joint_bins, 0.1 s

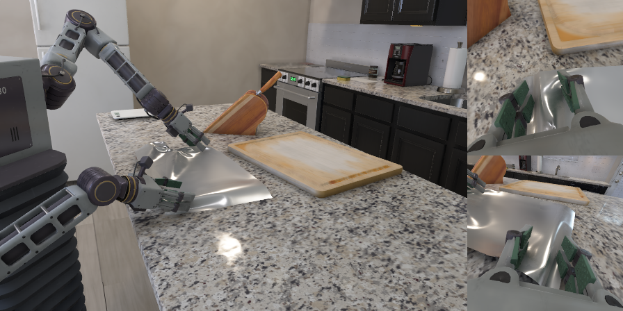R joints 29 15 -54 111 -145 46 11, 503 204 36, 40 83 -38, 85 -49 -17, 57. L joints 43 132 -75 139 -143 42 112, 338 633 37, 47 49 -73, 83 -53 17, 56. Torso joints 322. Camera 986 -602 476, -36 87 -33, 92 38 1

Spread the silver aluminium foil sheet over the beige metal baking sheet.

128 128 128 128 128 129 128 107 129 128 127 128 126 128 129 37 128
